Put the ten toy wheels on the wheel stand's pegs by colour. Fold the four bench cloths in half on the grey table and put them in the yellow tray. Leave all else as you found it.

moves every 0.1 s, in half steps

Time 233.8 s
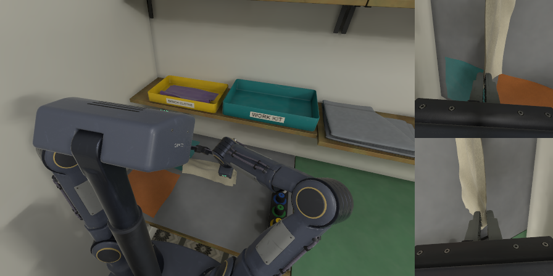C538 R524663405516586548528450582010e559592316 L478663421517586548472550418003e414584345

hold
hold
R499494498 L499496498
R499488498e503490503 L499488498e502488499
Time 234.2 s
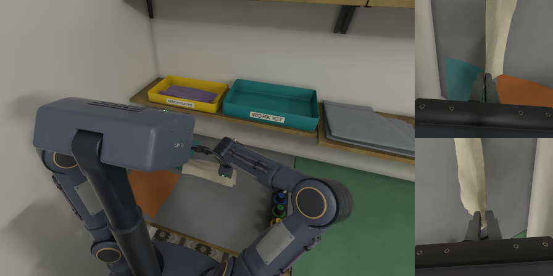C538 R524663405516586548528450582010e559592316 L478663421517586548472550418003e414584344

R499478498e502480504 L499478498e502476499
R499470498e502468504 L499468498e503466501
R499462498e501462502 L499462498e503462501
R499454498e500458500 L499452498e500458500
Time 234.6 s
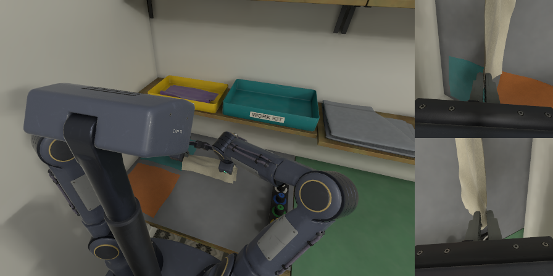C538 R524657405516586548528450582010e559586316 L478657421517586548472550418003e414578344

R499446498e498458496 L499448498e497458499
R499446498e499456498 L499446498e496458500
R499450498e500456500 L499450498e498458501
R499458498e499458503 L499456498e503458501
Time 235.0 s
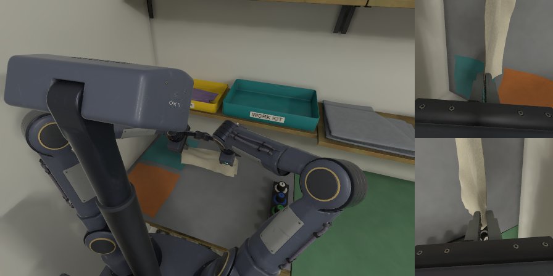C538 R524646405516586548528450582010e559576315 L478646421517586547472550418003e413569344

R499456498e498458501 L499456498e503458501
R499456498e500458500 L499456498e503458501
R499458498e501458502 L499458498e503458501
R499456498e501458502 L499456498e503456501
